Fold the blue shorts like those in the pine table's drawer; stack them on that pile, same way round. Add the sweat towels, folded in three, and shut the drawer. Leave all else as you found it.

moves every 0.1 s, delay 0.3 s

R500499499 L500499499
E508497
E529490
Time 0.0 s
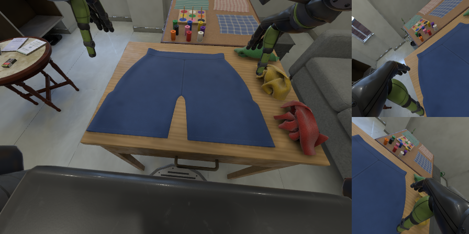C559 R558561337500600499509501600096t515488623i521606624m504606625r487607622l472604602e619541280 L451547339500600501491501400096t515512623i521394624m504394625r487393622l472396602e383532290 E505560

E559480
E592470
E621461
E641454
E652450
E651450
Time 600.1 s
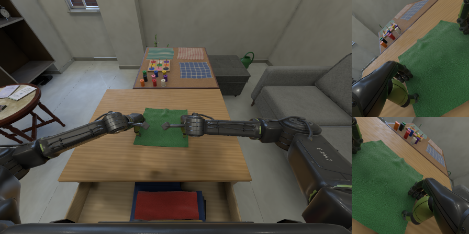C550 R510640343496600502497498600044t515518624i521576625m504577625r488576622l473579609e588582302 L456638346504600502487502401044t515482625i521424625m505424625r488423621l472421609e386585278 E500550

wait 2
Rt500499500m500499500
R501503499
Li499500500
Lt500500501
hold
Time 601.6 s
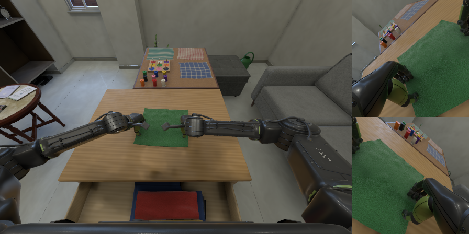C550 R510640343496600502497498600037t515519624i521571625m504571625r488571622l473574609e588582302 L456638347504600502487502401036t515480625i521429625m504428625r488428621l472427609e386585278 E500550

Rt500506500i500494500m500495500r500495500l500495500 Lt500494500i500505500m500505500r500504500l500505500
Rt500506500i500494500m500495500r500495500l500495500 L500502498t500493500i500506500m500505500r500505500l500505500
Rt500507500i500494500m500495500r500495500l500495500 Lt500493499i500506499m500505500l500505500
Rt500507499i500494499m500495500r500495500l500495500 L500503499t500492499i500506499m500505500r500505500l500505500
Rt500508499i500493499m500495500r500495500l500495500 Lt500493499i500505500m500505500r500505500l500505500
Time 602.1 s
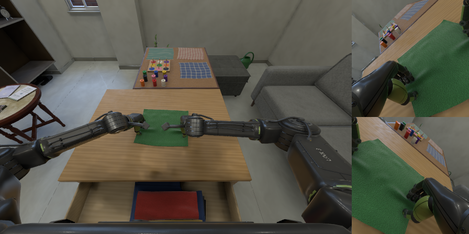C550 R509640343496600502497498600025t515523625i521563626m504563625r488563622l473565609e588582302 L456638347504600502487503401025t515475625i521435626m504435625r488435621l472435609e386585278 E500550

Rt500507500i500494500m500495500r500494500l500495500 Lt500494500m500504501r500505500l501505500
R501502499m500495500r500494500l500495500 Lt500495500i500504501m500504501r500505500l501505500
R501503499t500501500i500494500m500495500r500494500l500495500 Lt500494500i500505500m500504501r500505500l500505500
Ri500493499m500495500r500494500l500495500 Lt500493499i500506499m500505500r500505500l500505500
R501503499i500493498m500494499l500495500 Lt500496499i500507499m500506500r500505500l500505500
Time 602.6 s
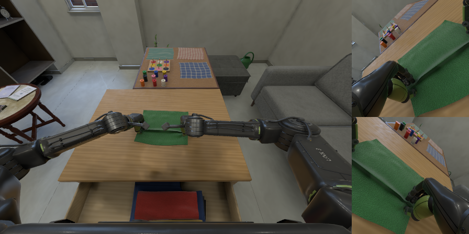C550 R509640343496600502497498600011t515530625i521555626m504556625r488554622l472557609e588582302 L456638347504600502487503401010t515468625i521443626m504443625r488443622l472443609e386585278 E500550

Rm500494499l500496500 Lm500501499r500505500l500504500
Rt501512497i500495498m500498498 Li500507498r500505500
Rt502526492i499489495m501495497 L500503497t501480495i499508497m500505498
Rt504538484i498482492m501492495 Lt503467487i498514493m501509496
Rt505537482i497480490m501491495 Lt505459480i497520490m501512495
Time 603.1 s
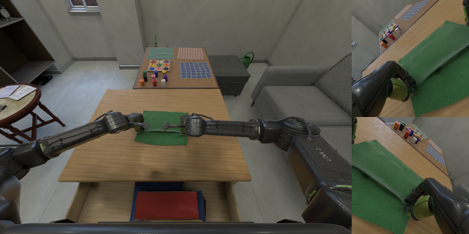C550 R509640343496600502497498600007t515528625i521549625m504550626r488547622l472550609e588582302 L456638347504600502487503401006t515469626i522449626m504446625r488451622l472451609e386585278 E500550

Lt504461480
Ri497479489m500491495 L499503498
Rt505536482i497478489 Lm501511494
hold
R501504498m502490496
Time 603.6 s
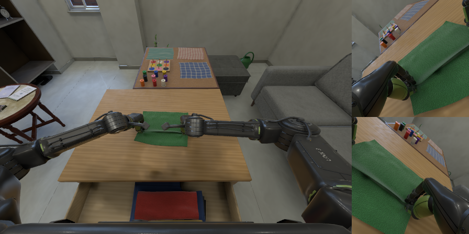C550 R509640343496600502497498600000t514535624i522550626m504549624r488547622l472549609e588582302 L456638347504600502487503401001t516464625i522447626m504448625r488453622l472451609e386585278 E500550

hold
R502503498m502490495
hold
L499504498
Lm501511495
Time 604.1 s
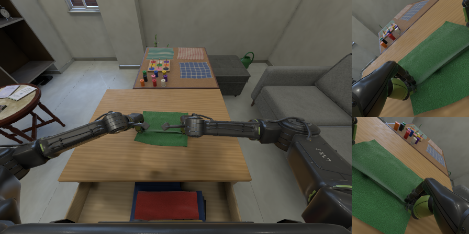C550 R509640343496600502497498600000t514535624i522550626m504549625r488547622l472549609e588582302 L456638347504600502487503401001t516463625i522447626m504448625r488453622l472451609e386585278 E500550

L499503498
hold
Lt504462480
Li497522489
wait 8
R501498498 L499498498499500501500
R501492498 L499492498
R501483499499500499500 L499483499499500501500
R501476499 L499476499
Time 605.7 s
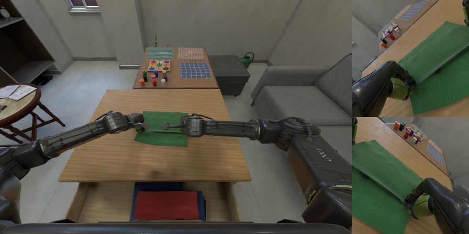C550 R509640343496600502497498600000t515535624i522550626m506549625r488547622l472549609e588582302 L456638347504600502486503401000t516463625i521447626m503449625r488453622l472451609e386585278 E500550

R502474499501499500500 L500474499
R502474499 L501474498501499500500
R503474500501499500500e503485504 L502474498502499500500
R503475500502499500500e503486503 L502474498502499500500
R503475500502499500500e504487502 L502475496502499500500
